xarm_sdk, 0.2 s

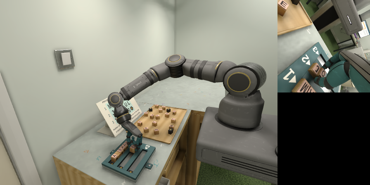R 425 176 37, 8 24 -97, -100 1 -7, 10, tips 13 23 104, 13 55 105, 6 37 54. Base. Camera 126 595 452, 49 -81 -31, -87 -49 -7
arm.set_servo_cartesian([425.0, 176.5, 36.9, -175.6, 13.7, -89.7])
arm.set_gripper_position(106)
arm.move_thumb(12.7, 23.5, 104.3)
arm.move_index(12.5, 55.0, 105.1)
arm.move_middle(5.8, 37.2, 53.6)
base.move(0.0, 0.0, 0.0)

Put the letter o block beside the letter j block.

arm.set_servo_cartesian([426.7, 174.4, 34.6, -179.3, 13.8, -90.6])
arm.set_gripper_position(0)
arm.move_thumb(13.6, 33.2, 101.9)
arm.move_index(13.9, 44.8, 102.5)
arm.move_middle(5.8, 37.3, 53.5)
base.move(-0.1, 0.1, 0.0)
